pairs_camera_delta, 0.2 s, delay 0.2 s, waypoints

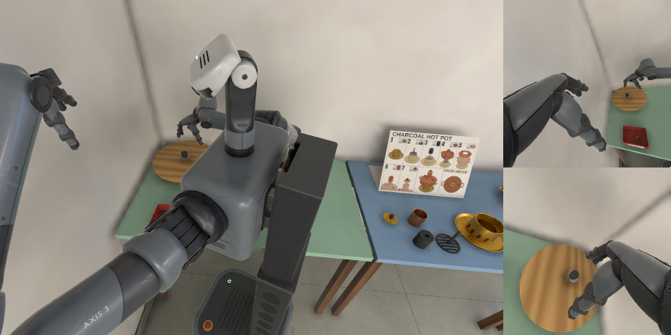R -280 -136 1151, -5 73 69, -86 -38 33, 96, tips 17 -13 122, 29 106 123, 6 107 125, -13 40 67. L -369 -92 509, 8 49 87, 46 76 -46, 96, tips 17 13 122, 29 -106 123, 6 -107 125, -18 -107 121. Base. Camera 1678, 5 -73 -68

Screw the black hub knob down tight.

done
